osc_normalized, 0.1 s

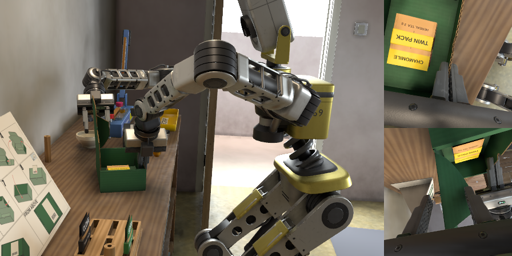R 545 -67 842, -8 82 -57, -100 -8 2, 51. L 416 40 761, 4 -43 -90, -100 -8 0, 2. Base. Camera 503 1254 1203, -18 -95 -26, -98 17 5

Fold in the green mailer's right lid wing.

[0.000, 0.005, -0.001, -0.002, 0.000, 0.006, 0.80, 0.000, 0.000, 0.000, 0.000, 0.000, 0.000, 1.00, 0.000, 0.000, 0.000]
